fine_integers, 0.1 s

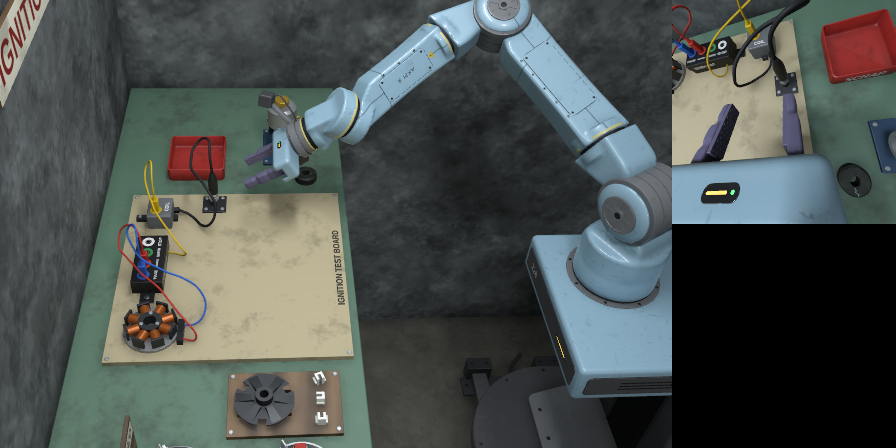R 715 -175 100, 87 1 -50, 0 -100 -2, 55. Camera 668 916 977, -8 -72 -69, -100 6 4
71454,-17547,10004,-27083,69,-15613,5496

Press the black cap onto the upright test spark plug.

68920,-17570,13017,-27583,58,-14771,7189
